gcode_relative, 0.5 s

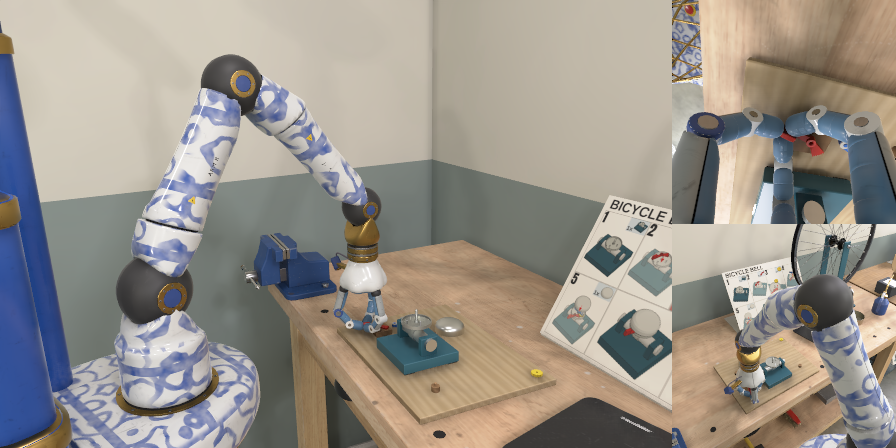R 445 -80 22, 0 0 -100, 77 -64 0, 5, tips 0 -9 132, 10 5 133, -10 5 133. Base. Camera -309 -766 527, 68 68 -27, 70 -71 -4

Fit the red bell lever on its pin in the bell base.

G91 G1 X0.2 Y0.1 Z12.3 A0.0 B0.0 C0.0 S0.0
M100 (index) 0.1 0.6 1.0
M100 (middle) -0.1 0.6 1.0
